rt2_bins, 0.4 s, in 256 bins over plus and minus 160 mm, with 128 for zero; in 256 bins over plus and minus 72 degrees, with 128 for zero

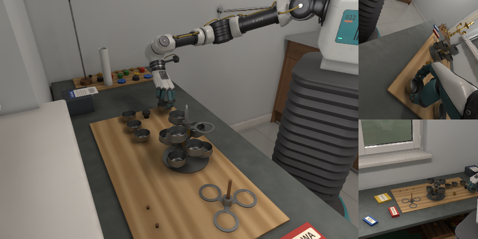R 396 -578 825, 18 -7 -98, 39 92 0, 47, tips 15 16 124, 24 78 125, 6 78 125, -10 41 62, -21 40 56. Base. Camera 1136 -1 1320, -71 -48 -52, -56 83 0

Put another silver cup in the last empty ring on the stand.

0 146 153 157 127 129 128 168 127 115 131 129 135 129 128 135 130 128 128 126 128 129 126 128 128 128
